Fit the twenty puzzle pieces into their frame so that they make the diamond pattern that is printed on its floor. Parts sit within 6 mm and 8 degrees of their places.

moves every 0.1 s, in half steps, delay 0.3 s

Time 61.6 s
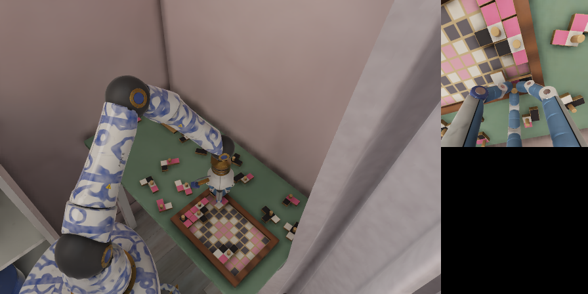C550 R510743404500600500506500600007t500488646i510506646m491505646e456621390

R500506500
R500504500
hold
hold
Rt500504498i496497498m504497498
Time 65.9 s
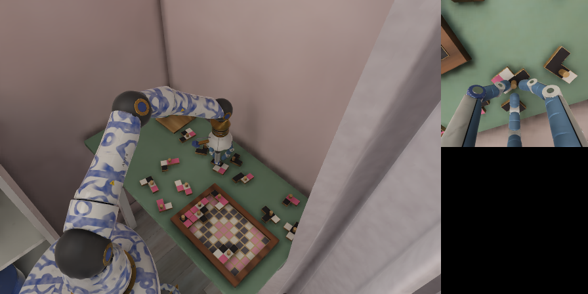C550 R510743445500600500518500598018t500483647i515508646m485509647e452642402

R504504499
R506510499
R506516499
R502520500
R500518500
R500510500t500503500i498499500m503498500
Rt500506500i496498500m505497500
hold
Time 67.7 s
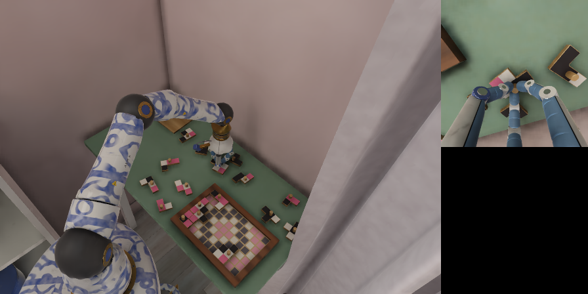C550 R510747444500600500518500598007t500489646i511506646m490505646e454644402

R496454470500522500500e478462490
R493456453500538500500
R486470429498554500500
R480488410498568500500
R481498402498574500500e467464486
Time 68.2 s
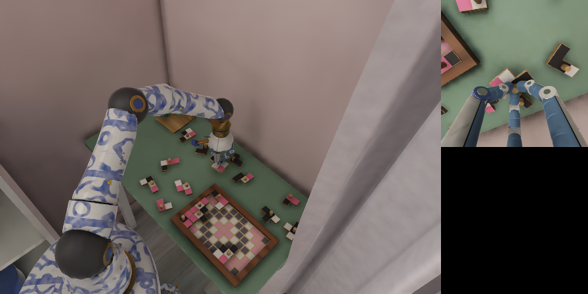C550 R510738440500600500530500595007t500489646i511506646m491506646e451638401

R481500402498576500500e469470488
R481500402498574500500e475472487
R481500402498574500500e479474486
R481498402498574500500e483478487
R481498402498574500500e487480486
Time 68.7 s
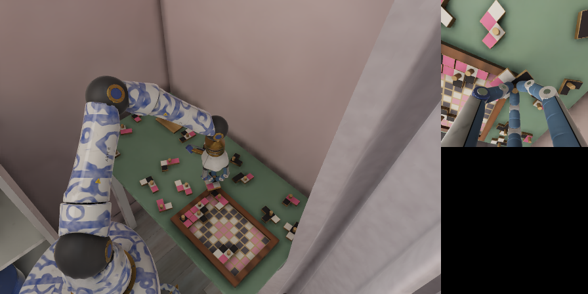C550 R505736415500600501582500558007t500489646i511506646m491506646e443626396

R483500402498574500500e491482487
R481500404498572500500e496486489
R484498420498562500500e500488492
R488500437498548500500e503492495
R491508457498532500500e506502501
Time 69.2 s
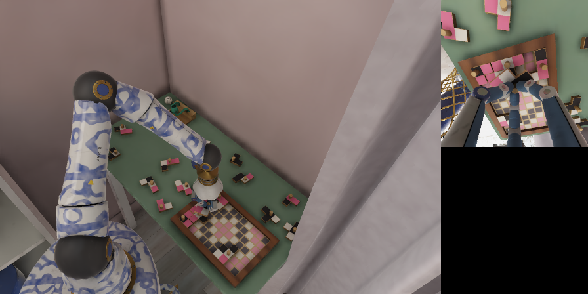C550 R499736388500600501600500491007t500489646i511506646m491506646e439619392

R495516474498518500500
R498524488
R499528496500502500500
R500520500500500500500
hold
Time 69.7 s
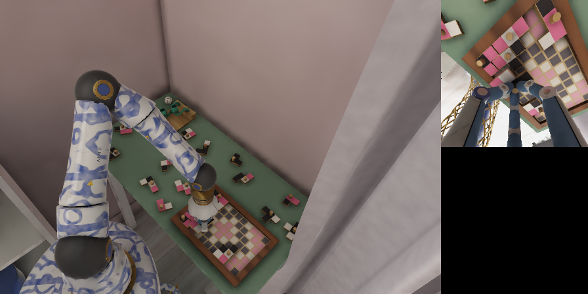C550 R497738375500600500591500458007t500489646i511506646m491506646e441618391

hold
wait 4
R498500502
R494502503
hold
R500504500
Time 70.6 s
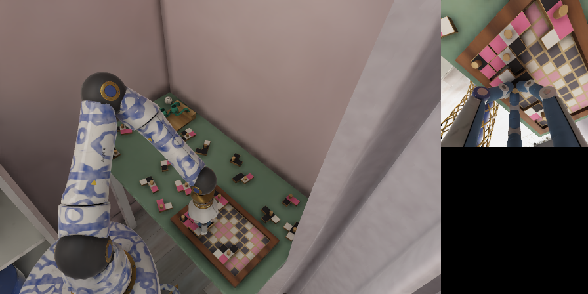C550 R497741375500600500591500458007t500489646i511506646m491506646e443621392

R500508500
R500512500
R498508500
R498506502500502500500
R498506502
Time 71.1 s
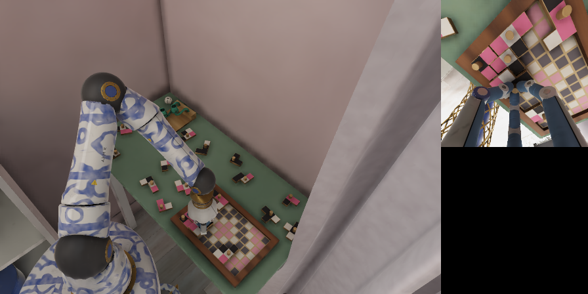C550 R496743376500600500591500458007t500489646i511506646m491506646e443621393

R500506500
hold
hold
hold
Rt500504498i495497497m505497498
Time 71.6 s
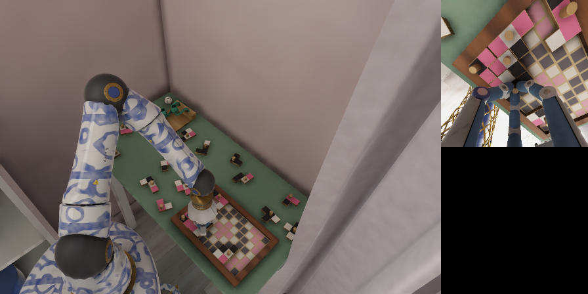C550 R496745376500600500590500457007t500490646i511506646m491506646e444623394

Rt500499500i499500500m501500500
Ri501500500m499500500
Rt500498500i501501500m499501500
Rt500498500i502501500m498501500
Rt500497500i502501500m498501500
Rt500497500i503502500m497502500
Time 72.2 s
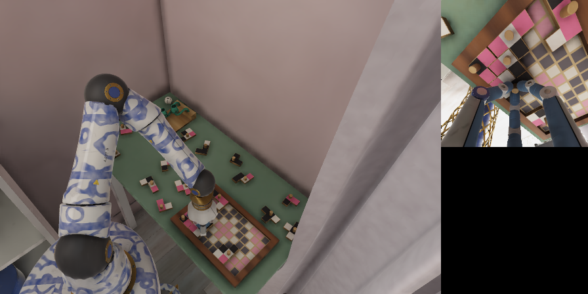C550 R496745376500600500590500457010t500488647i513507647m489507647e444623394

R500500500t500497500i502501500
Ri501500500
Rt500498500m499500500
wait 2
R500496500m499500500
R500490500
R500482500
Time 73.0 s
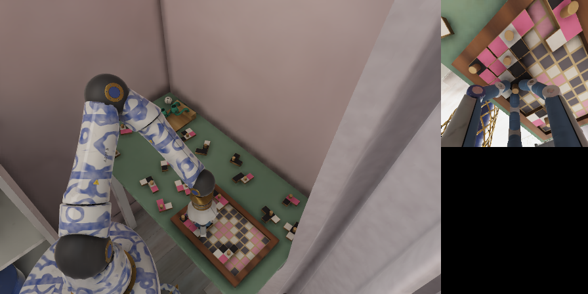C550 R496745376500600500590500457018t500483647i515508647m486509647e444623394

R500478502
R501484506
R505492513
R512490530500498500500
R520484551e483510509
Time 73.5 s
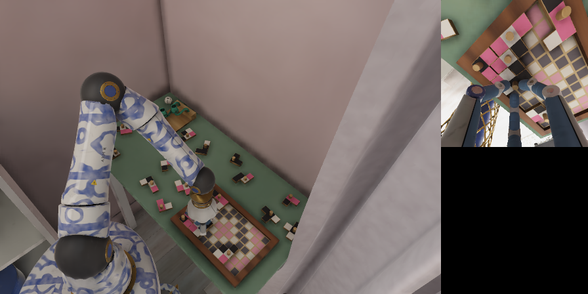C550 R496742376500600500590500457019t500483647i515508647m485509647e442620392

R528488578500498500500e485524517
R535496597500496500500e494536524
R539500602e503542526
R539500604502496500500e509544525
R537502605502496500500
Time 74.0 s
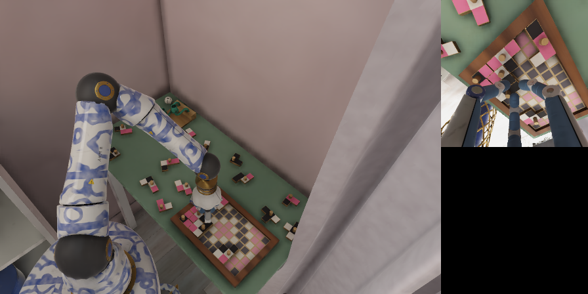C550 R500738387500600500591500458019t500483647i515508647m485509647e439623394

R539502606502496500500
R539502604
R539502604504496499500
R539500604e543556514
R539500602502496500500e551560510
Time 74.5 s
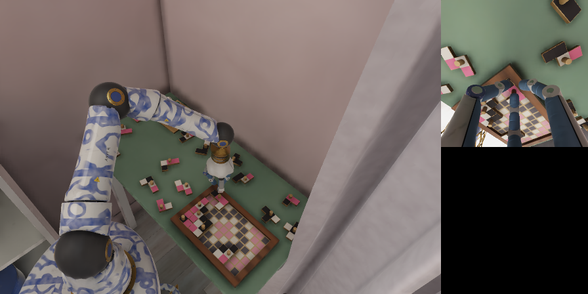C550 R510738416500600499592500462019t500483647i515508647m485509647e442635401

R533502587e552554504
R526502568504498501500e547544499
R518506548
R512512528
R507518513
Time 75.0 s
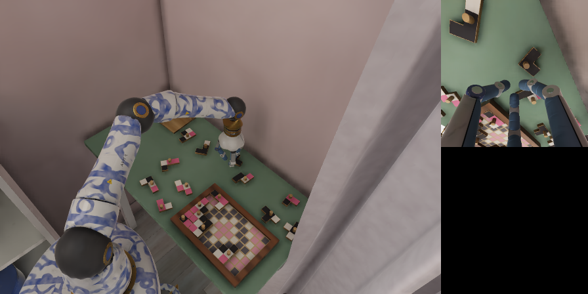C550 R520738443500600498593499464019t500483647i515508647m485509647e454650404

R503518504
R500514498
hold
hold
hold
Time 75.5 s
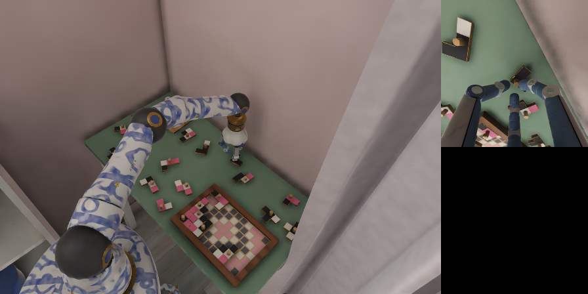C550 R523741450500600500594500465019t500483647i515508647m485509647e460657404

R502500500
hold
R500500500
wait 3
R504504499
R508508498
R506516499
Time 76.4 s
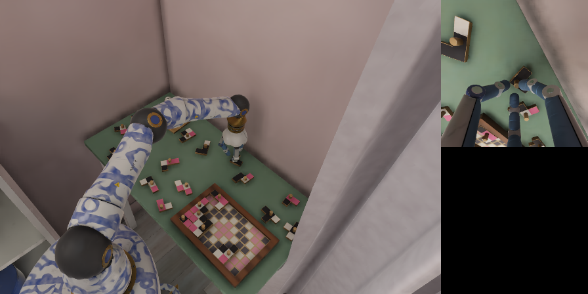C550 R523743450500600500594500465019t500483647i515508647m485509647e460657404

R502520500
R500516500
R500510500t500503500i497499500m503498500
Rt500505500i496498500m505497500
Rt500505500i495498500
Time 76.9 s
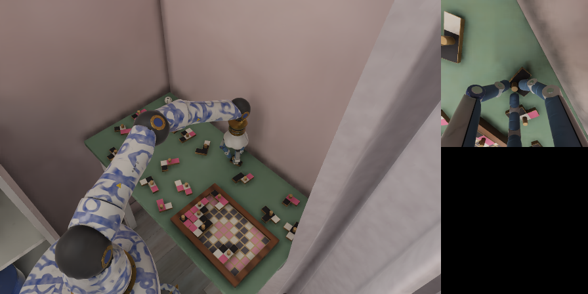C550 R524746450500600500594500465019t500483647i515508647m485509647e462660404

Rt500505500i495498500m506497499
Rt500505500i495498500m506497499
Rt500502499i497498498m504498498
Rt500505497i493495495m508495495
Rt500508495i489493493m512493493
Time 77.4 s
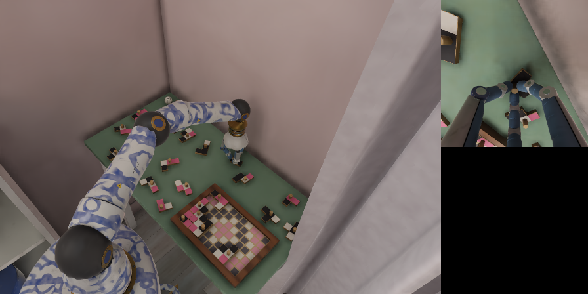C550 R524747450500600500594500465009t500488647i511507647m489506647e462660404

Ri490494494m511494494
R500494500i490495494m510494494
R500486500t500507496
R499472494500496500500
R497462486500492500500
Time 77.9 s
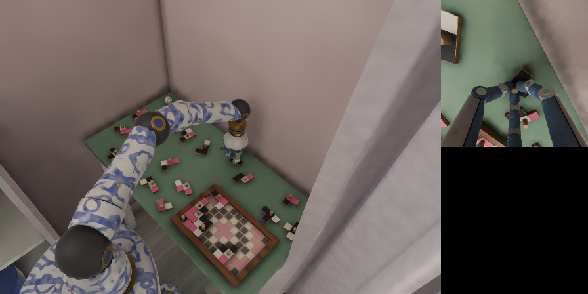C550 R524747450500600500594500465007t500489646i511506646m491505647e462660404

R491454467500486500500
R487454445500478500500
R482470420498468498500e456434494
R480490400498458498500e457438490
R476498389498454500500e468436484
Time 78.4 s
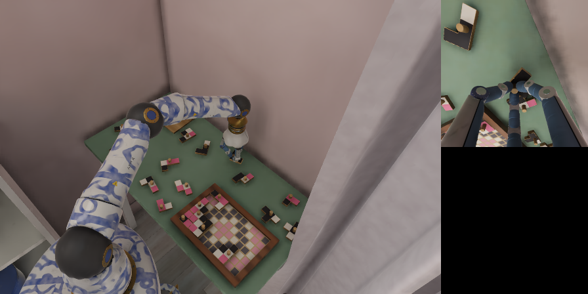C550 R523738444500600501596500473007t500488646i511506646m491505647e459652403

R476498387498454500500e479436478
R476498387498452500500e489438474
R476498387498454500500e498442470
R476498387498454500500e506442466
R476498387498454500500e513446461
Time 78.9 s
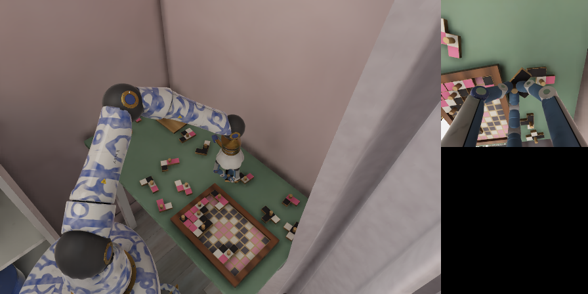C550 R517736417500600501599499512007t500488646i511506646m491505647e449634399

R478500386496454501500
R478500386496452501500
R478498388498452500500
R476498391498454500500
R479498404498462500500e532466455
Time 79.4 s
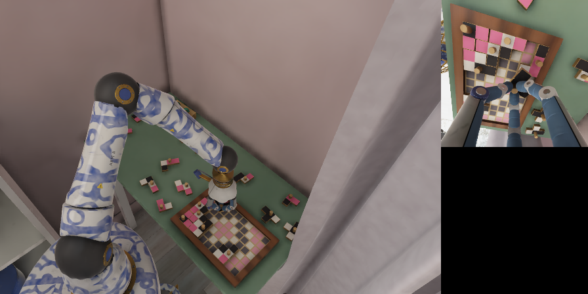C550 R510736386500600501585500553007t500488646i511506646m491505647e451618389

R485500425498470500500e528478464
R490508451498480500500e524490477
R494516469498488500500
R497524486
R499528496
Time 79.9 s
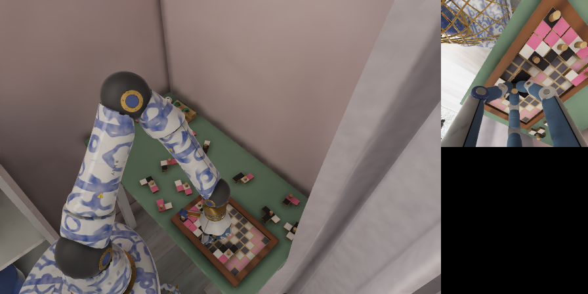C550 R505736362500600501561499579007t500488646i511506646m491505647e461606375

R500520500
hold
R500500500
hold
hold
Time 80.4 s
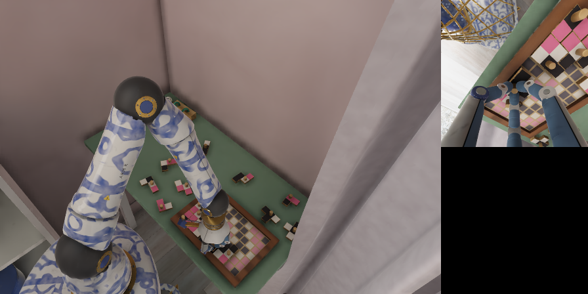C550 R504741359500600500558500581007t500488646i511506646m491505647e467608374

hold
R500502500500504500500
R498504500500506500500
R498508500500504500500
R500512500500502500500
R502510498
R503508493
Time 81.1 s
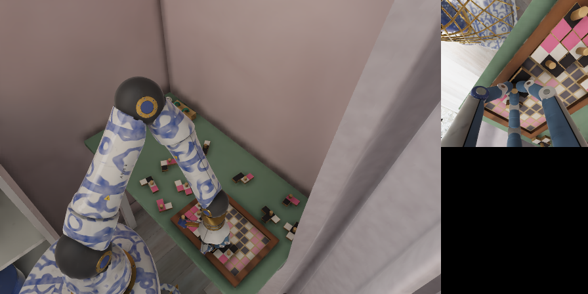C550 R504742359500600500560500580007t500488646i511506646m491505647e467609375

R501506496
R502506498
R500504500
hold
hold
